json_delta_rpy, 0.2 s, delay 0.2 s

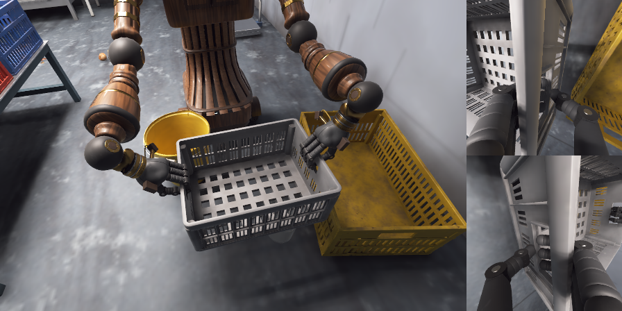R 681 -187 364, -1 62 -78, -1 78 62, 3, tips 0 -23 144, 23 -2 134, 0 -2 134, -23 -2 134. L 676 197 359, 1 -41 -91, -1 91 -41, 4, tips 0 18 145, 23 -4 138, 0 -4 138, -23 -4 138. Camera 1089 -108 915, -66 10 -74, 21 98 -5

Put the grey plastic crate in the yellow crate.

{"right": {"position": {"x": -0.1, "y": 0.8, "z": 0.3}, "rotation": {"roll": -4.9, "pitch": 0.0, "yaw": 0.0}, "grip": 0.00, "thumb": {"thumb_x": 0.0, "thumb_y": -1.3, "thumb_z": 0.9}}, "left": {"position": {"x": 0.0, "y": 0.3, "z": -0.3}, "rotation": {"roll": -4.5, "pitch": -0.2, "yaw": 0.0}, "grip": 0.00}}
